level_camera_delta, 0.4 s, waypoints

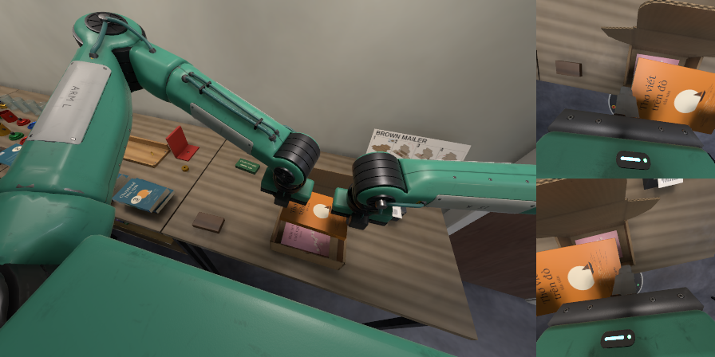R 211 455 234, 15 98 14, 94 -10 -33, 0. L 37 449 291, -5 98 20, 95 11 -31, 0. Base. Camera 710, 0 77 64, 100 0 0

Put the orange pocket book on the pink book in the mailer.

R510593521500497502501 L518597516500498498500 B500500500
